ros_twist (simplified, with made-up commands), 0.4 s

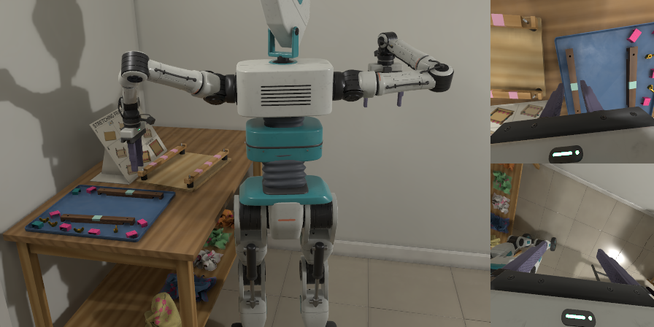R 310 -429 1076, 0 0 -100, 0 -100 0, 128. L 124 573 899, 0 0 -100, -98 21 0, 41. Base. Camera -1666 120 1623, 93 1 -38, 0 -100 -3

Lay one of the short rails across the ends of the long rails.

right_twist: {linear: {x: 0.000, y: 0.000, z: 0.000}, angular: {x: 0.00, y: 0.00, z: 0.00}}
right_gripper: {position: 0.128}
left_twist: {linear: {x: 0.009, y: 0.043, z: -0.095}, angular: {x: 0.00, y: 0.00, z: 0.00}}
left_gripper: {position: 0.041}
cmd_vel: {linear: {x: 0.000, y: 0.000}, angular: {z: 0.000}}
